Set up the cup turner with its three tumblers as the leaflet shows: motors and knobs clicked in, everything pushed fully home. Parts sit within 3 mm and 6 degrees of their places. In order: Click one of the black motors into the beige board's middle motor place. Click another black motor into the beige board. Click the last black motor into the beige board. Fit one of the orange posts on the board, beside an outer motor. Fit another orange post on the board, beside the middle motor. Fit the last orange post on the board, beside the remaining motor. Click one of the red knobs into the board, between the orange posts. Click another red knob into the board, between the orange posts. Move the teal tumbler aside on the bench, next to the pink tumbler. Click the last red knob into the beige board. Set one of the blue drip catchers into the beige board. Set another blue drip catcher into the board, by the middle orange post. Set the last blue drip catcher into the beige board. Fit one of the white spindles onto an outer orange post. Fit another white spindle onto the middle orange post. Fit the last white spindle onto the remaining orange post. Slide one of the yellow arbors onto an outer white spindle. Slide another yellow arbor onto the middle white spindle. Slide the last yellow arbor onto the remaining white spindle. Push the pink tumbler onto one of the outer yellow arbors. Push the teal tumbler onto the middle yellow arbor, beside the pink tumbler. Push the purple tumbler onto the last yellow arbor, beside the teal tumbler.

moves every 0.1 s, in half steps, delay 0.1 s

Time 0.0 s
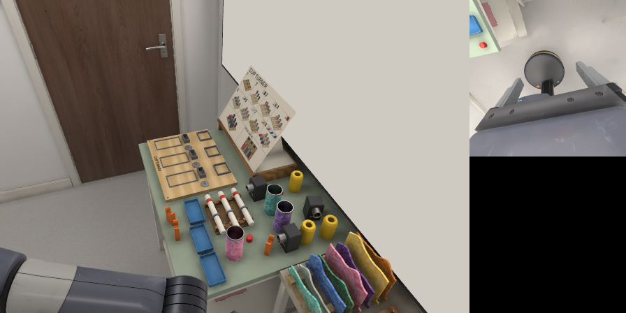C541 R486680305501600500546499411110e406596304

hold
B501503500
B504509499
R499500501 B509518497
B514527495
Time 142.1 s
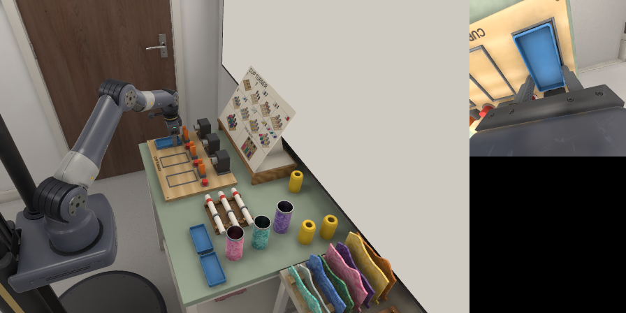C541 R438738553501600501463500593057e411639483

hold
hold
hold
hold
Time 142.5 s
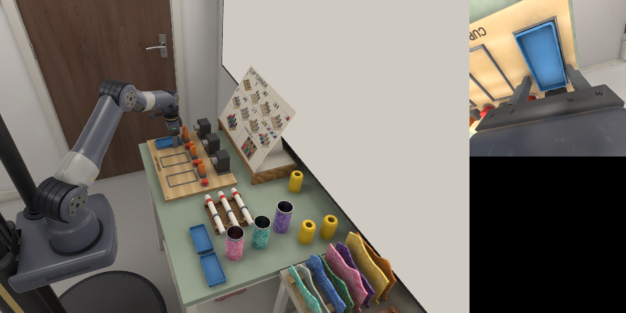C541 R438738552501600500463500593073e411639483

hold
R497498503
R496490502
R501478493
R506470481500504500500
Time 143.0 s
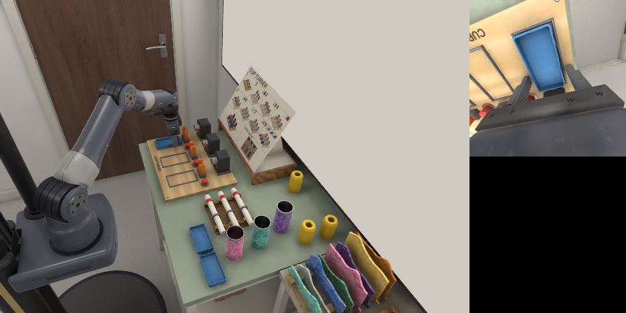C541 R438736553501600500463500593074e410638483

R511472464500512500500
R518478443500520500500
R524480421500526500500
R529478407500530500500
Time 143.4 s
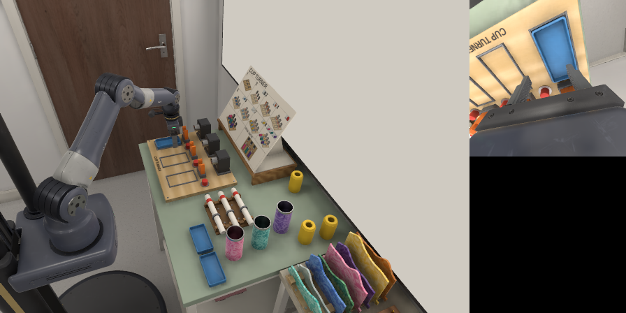C541 R442731541501600500476500597074e412629475

R533476400500534500500
R534478398500534500500
R532480398500534500500
R532480398500534500500
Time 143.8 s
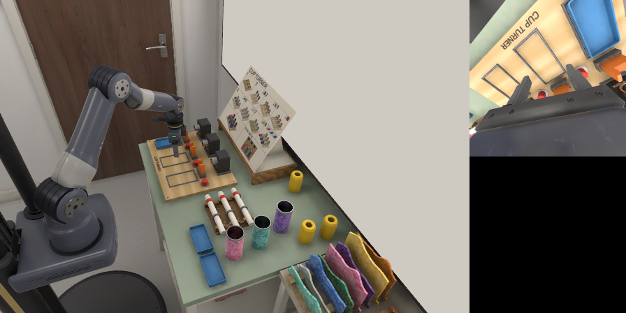C541 R449727519501600501502499600074e414617462

R533484400500534500500
R534488398499534501500
R533492397499534501500
R533496397499534499500
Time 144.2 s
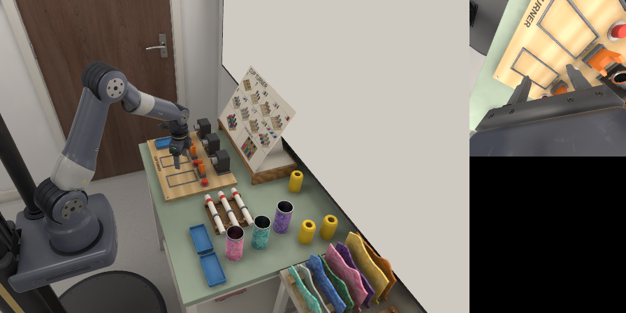C541 R456724497500600501528499596074e416610449

R533498397499536499500
R533498397499536501500
R533498397499534501500
R534502395499534499500
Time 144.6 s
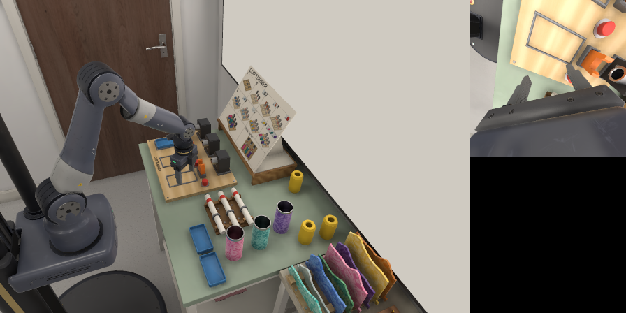C541 R464724475500600501552499585074e418606438

R534506398499534499500
R534510398500534500500
R533512400500534500500
R533516400497534500500
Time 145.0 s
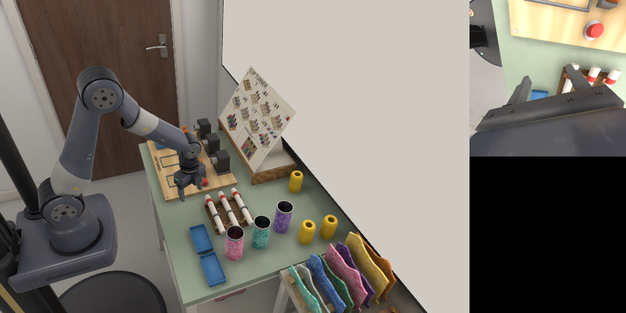C541 R471727452500600501573499569074e421605428

R533518400497534500500
R533518400500534500500
R530518405500532500500
R527516418499526499500
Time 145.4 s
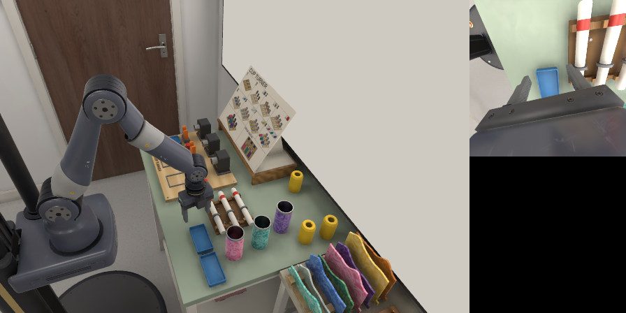C541 R478731431500600501588500548074e428606419

R522516436499520499500
R513518457499514499500
R506518479499508499500
R503516491
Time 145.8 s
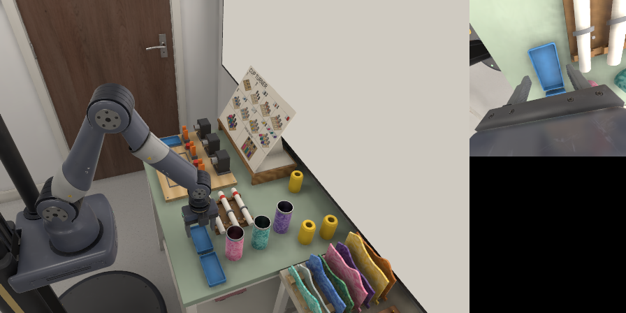C541 R482735421500600501593499537074e432609415

R500512497
hold
hold
R500500500500500500500
hold
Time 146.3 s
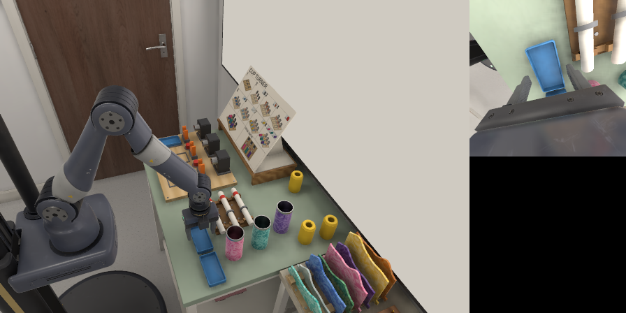C541 R482736421501600500593499537074e433609415

hold
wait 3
R499500501
hold
hold
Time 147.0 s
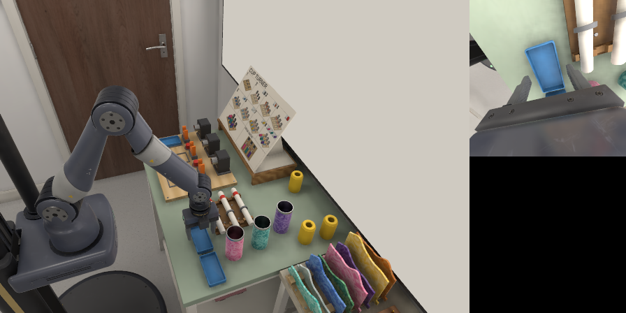C541 R482737421500600500593499537074e433610415

hold
R499510499
R497522500
R497526500
R499524501
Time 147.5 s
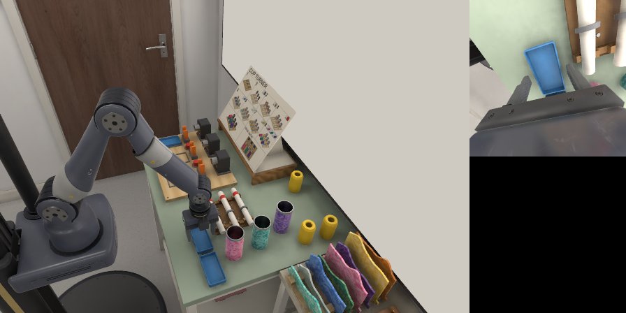C541 R482740421500600500593500537074e436612415

R500516500
hold
hold
hold
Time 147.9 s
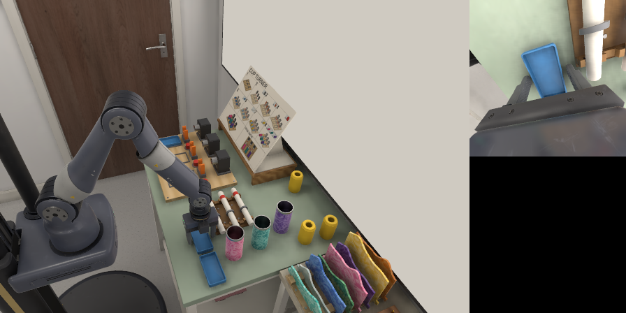C541 R482743421500600500593500537074e438613416

R499498499500500500460
R499498499500500500460
R499498499500500500460
R499500499500500500460
R500500500500500500490
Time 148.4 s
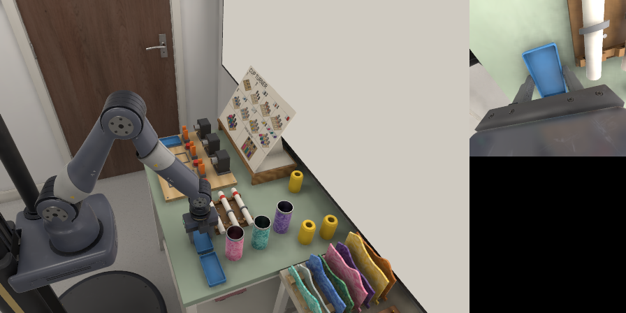C541 R482743421500600500593500537057e437613416

R500500500500500500490
R499494499500500500490
R499484499
R497476506500498500500
R492470517500492500500
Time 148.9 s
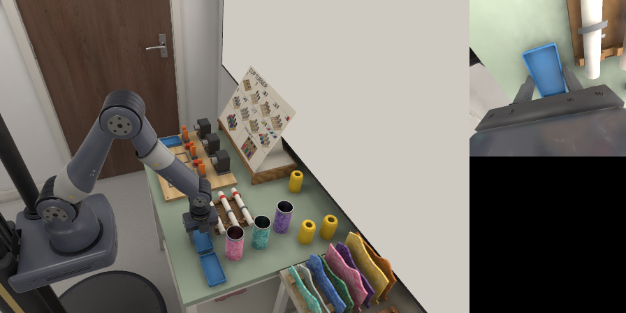C541 R482740421500600500593500537057e435611416

R486468536500484500500
R477472555500474500500
R470472576500466500500
R464468589500460500500
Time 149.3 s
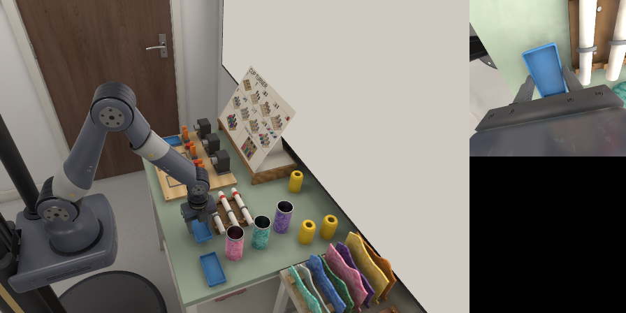C541 R478734431500600500586500551057e429607421

R462466593501458501500
R463466596501456501500
R463472596501456501500
R461478601501454501500
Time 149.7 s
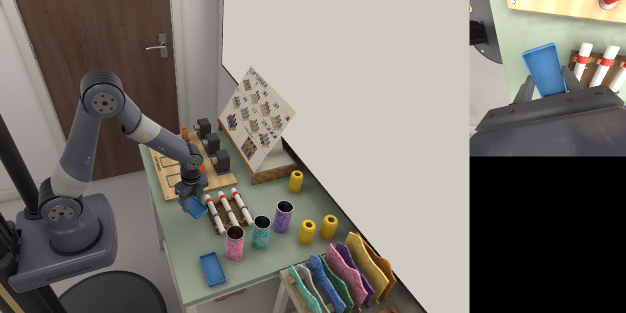C541 R470727452500600500565500576057e420604430

R461484601501456501500
R461488601501456501500
R461492601503454500500
R463496599503454500500
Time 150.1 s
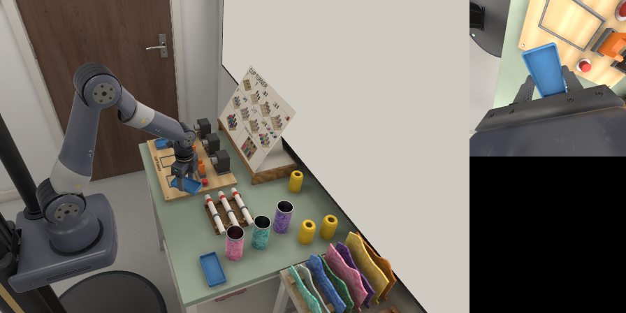C541 R462724475500600499535501594057e416605439

R461498601501454501500
R460504602501454501500
R461510601501454501500
R461516598500454500500
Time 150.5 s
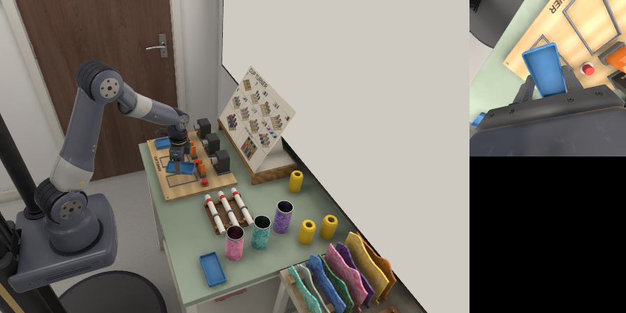C541 R453724497500600500500500600057e414610451

R464516595503458500500
R466514586503462500500
R474514566501470501500
R482518543501480501500
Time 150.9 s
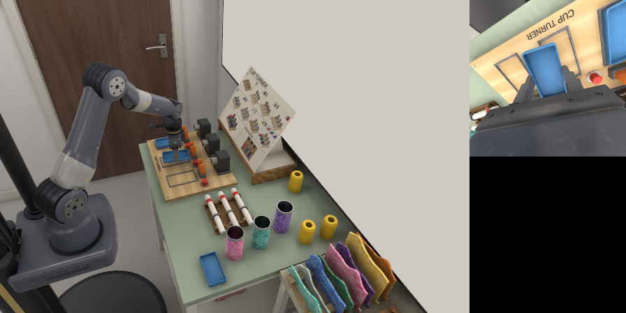C541 R445728518500600500470500595057e412617462

R492520523503488500500
R499522507
R499518499500500500500
R498512496
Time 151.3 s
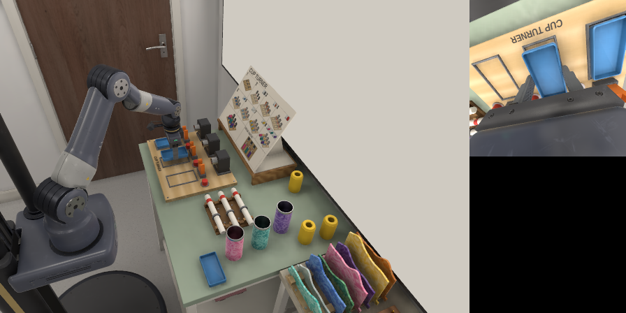C541 R444733522500600500463500593057e413620466

hold
R500500497
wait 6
R500498497
hold
hold
R500502497
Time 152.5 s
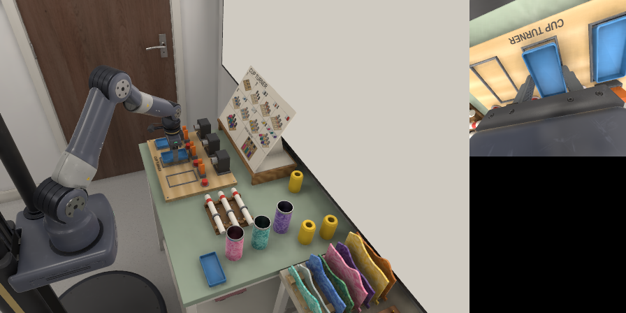C541 R444734522500600500463500593057e413620466

R498504496
R498506496501500499500
R498508496
R497510497
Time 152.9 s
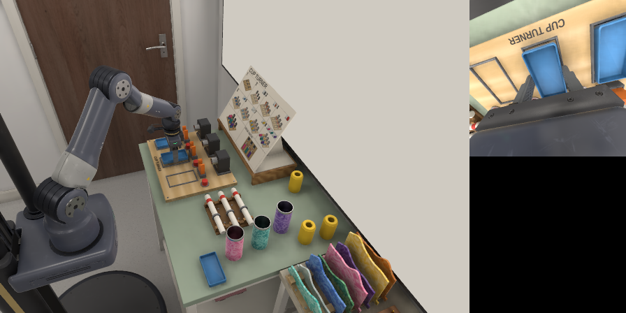C541 R444735522500600500463500593057e413621466

R499512499
R500510497
R500508497
R500506497
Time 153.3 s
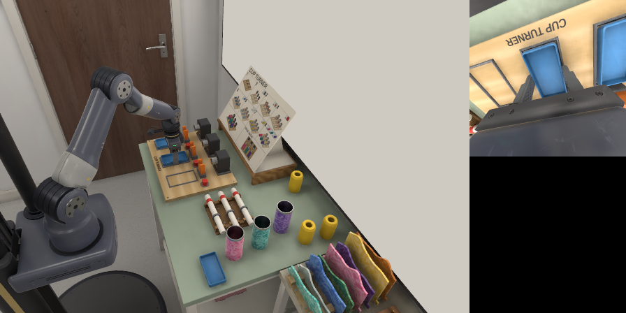C541 R444738522500600501463500593057e414622467

R500506497
hold
hold
R500506497501500499529
hold
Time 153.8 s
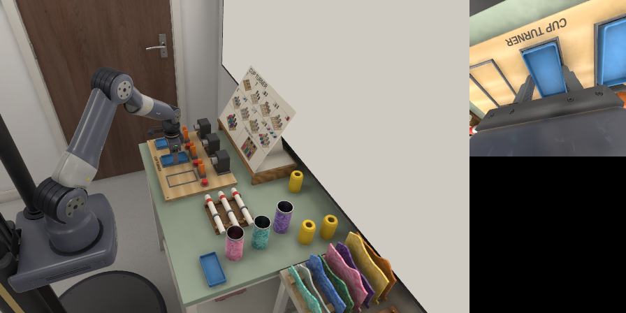C541 R444738522500600500463500593057e414622468

hold
hold
hold
hold
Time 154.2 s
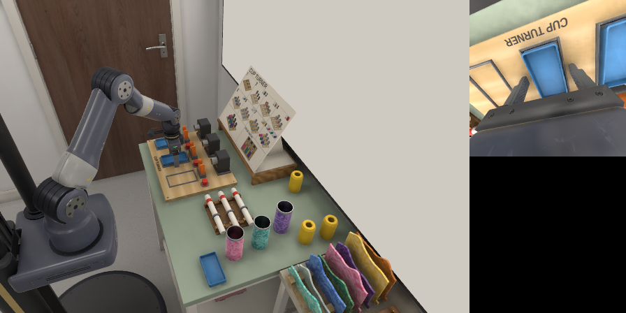C541 R444739522501600501463500593086e414622468

R499492499
R499484499
R498476493
R498472482500502500500
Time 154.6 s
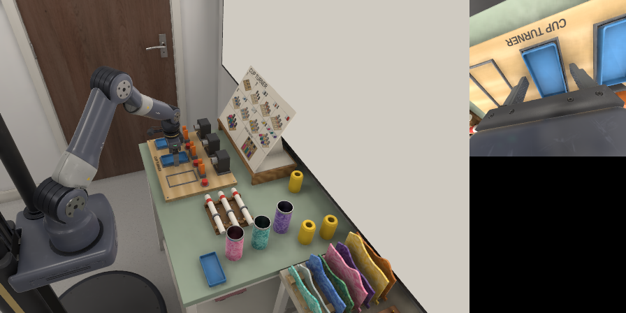C541 R443736521501600501463500593086e413620467

R493472463501508501500
R488476442500516503500
R486478424500520503500
R482478410501522501500
